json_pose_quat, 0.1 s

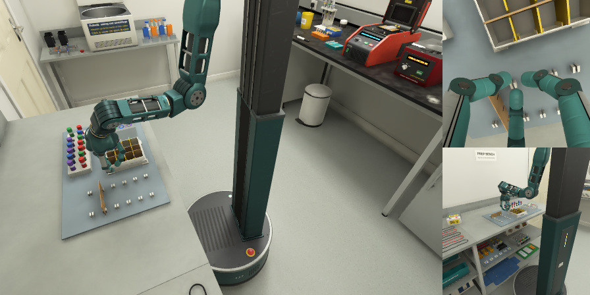R 444 91 81, 0 -3 -100, -80 60 -2, 16, tips 0 -16 153, 14 8 152, -14 8 153. Base. Camera 238 793 705, -19 -73 -65, -97 25 0
{"arm": {"position": [0.444, 0.091, 0.081], "rotation": [0.006, 0.445, -0.896, 0.015], "gripper": 0.016, "thumb": [0.000, -0.016, 0.153], "index": [0.014, 0.008, 0.152], "middle": [-0.014, 0.008, 0.153]}, "base": [0.000, 0.000, 0.000]}

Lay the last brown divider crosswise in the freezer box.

{"arm": {"position": [0.457, 0.122, 0.081], "rotation": [0.002, 0.569, -0.823, 0.007], "thumb": [0.000, -0.017, 0.153], "middle": [-0.014, 0.009, 0.153]}}
